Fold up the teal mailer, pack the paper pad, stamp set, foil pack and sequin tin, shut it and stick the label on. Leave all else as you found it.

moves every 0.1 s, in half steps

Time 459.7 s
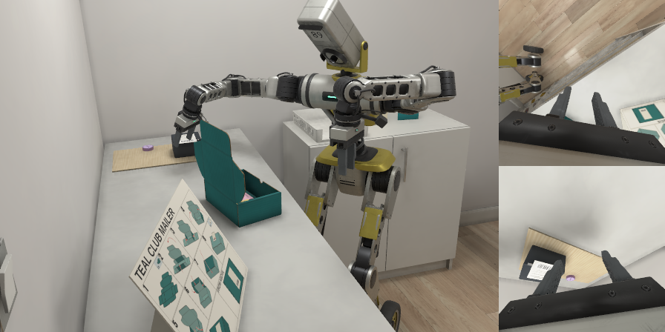C521 R424651716463589527446504416072e477610764 L560625558500600500444500417039e626577587

R417500608503534514500e516512515
R417500608502520510500e515508514
R418502607502510507500e510504509
R418500607e503500503
R418498607501500501500e494498495
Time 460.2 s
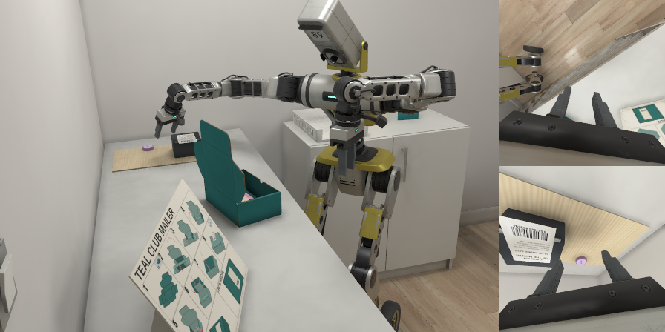C521 R401651745463586535431500427072e480611767 L560625558500600500444500417039e626577587

R418498607
R419500602
R423502598
R435528582
R452566561501498501500
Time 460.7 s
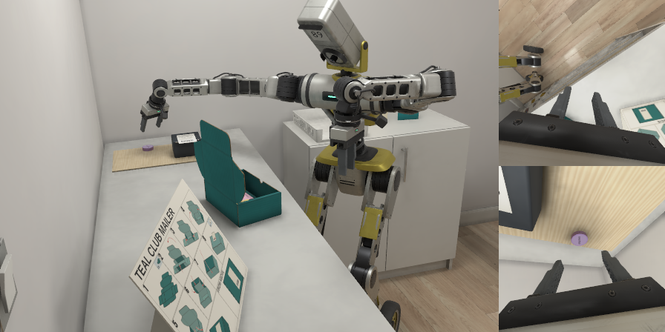C521 R381654771464586535431500427072e473608760 L560625558500600500444500417039e626577587

R466566545
R483530525502500504500
hold
hold
R497500500
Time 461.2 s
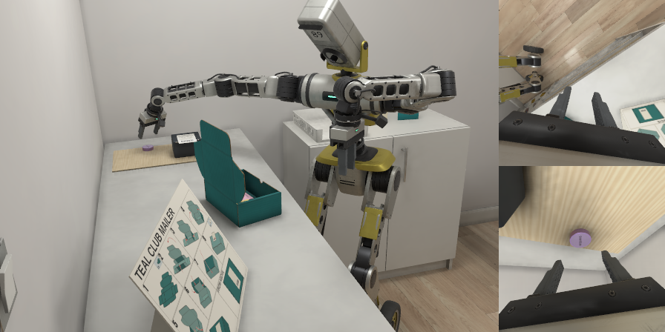C521 R377663777462586535431499427072e470606755 L560625558500600500444500417039e626577587

hold
hold
R496536502
R492572503503500500500
R493570505503500503500
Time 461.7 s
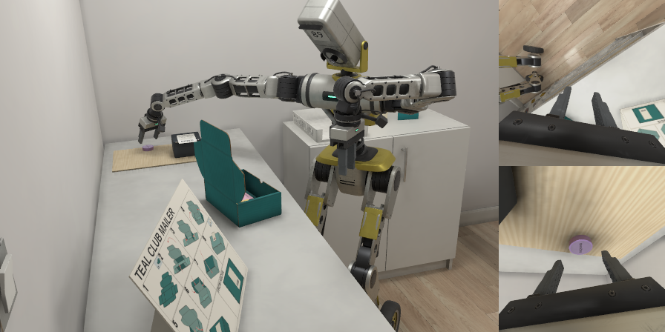C521 R376671777462585536432500427072e466606749 L560625558500600500444500417039e626577587

R496552502
R501532501e490516475
R500512497e497510494
R501502501
hold
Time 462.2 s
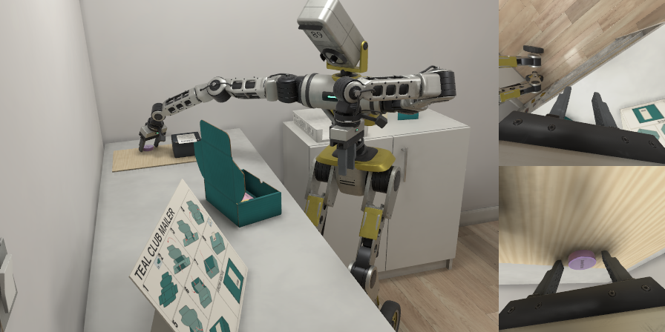C521 R376678777461585536432500427072e464608744 L560625558500600500444500417039e626577587

hold
R499500499500500500470
hold
hold
hold
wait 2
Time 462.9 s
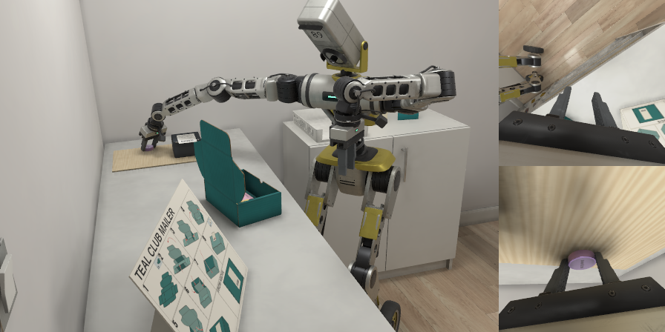C521 R376678777461585536432500427048e464608744 L560625558500600500444500417039e626577587

R501470499
R501436499
R501408499500500500500
R501388499
R515404484
